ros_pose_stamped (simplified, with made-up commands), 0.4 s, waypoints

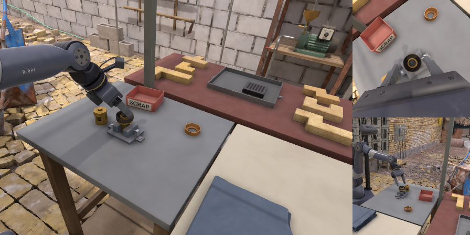R 511 290 111, 53 16 -83, 29 -96 0, 70. Base. Camera 390 -309 500, 39 72 -57, 91 -42 8
pose: {position: {x: 0.5108, y: 0.2898, z: 0.1108}, orientation: {x: -0.947, y: -0.139, z: -0.287, w: 0.041}}
gripper: {position: 0.0700}
base: {forward: 0.0000, left: 0.0000, turn_left: 0.000}

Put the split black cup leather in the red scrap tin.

pose: {position: {x: 0.5194, y: 0.2917, z: 0.0817}, orientation: {x: -0.946, y: -0.139, z: -0.291, w: 0.042}}
gripper: {position: 0.0500}
base: {forward: 0.0000, left: -0.0002, turn_left: 0.000}
